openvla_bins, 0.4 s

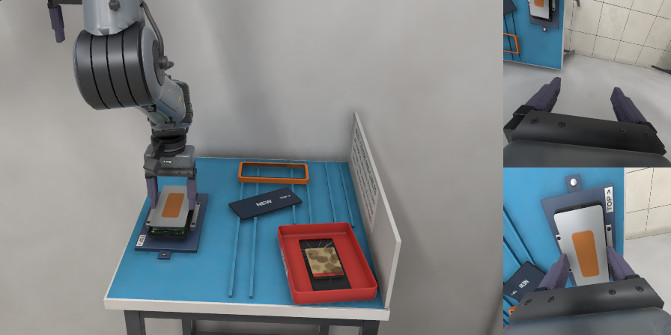R -164 71 1100, -1 87 49, -100 -3 3, 69. L -366 -286 1145, -2 87 49, -100 -3 3, 94. Base. Camera 655, 2 -87 -49

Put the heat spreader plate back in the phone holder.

127 130 129 128 128 128 177 128 128 128 128 128 128 255 128 128 128
